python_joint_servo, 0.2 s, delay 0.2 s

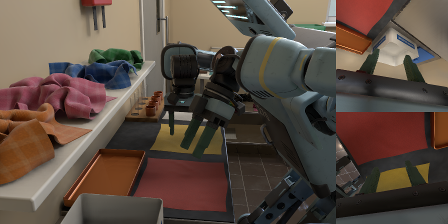R joints 129 6 -87 97 -80 93 18, 418 51 108, 0 0 -100, 96 -28 0, 58. L joints -4 120 53 135 87 -85 81, 438 312 181, 47 23 -85, -25 96 13, 56. Torso joints 387. Base. Camera 555 933 498, -10 -94 -34, -99 10 -1
right.servo_j([2.245, 0.106, -1.513, 1.695, -1.389, 1.621, 0.312])
right.gripper.move(0.058)
left.servo_j([-0.069, 2.095, 0.917, 2.363, 1.515, -1.475, 1.409])
left.gripper.move(0.056)
torso.move(0.387)
base.move(0.000, 0.000, 0.000)

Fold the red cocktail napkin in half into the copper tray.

right.servo_j([2.235, 0.096, -1.521, 1.692, -1.401, 1.612, 0.309])
left.servo_j([-0.107, 2.057, 0.944, 2.343, 1.546, -1.420, 1.089])
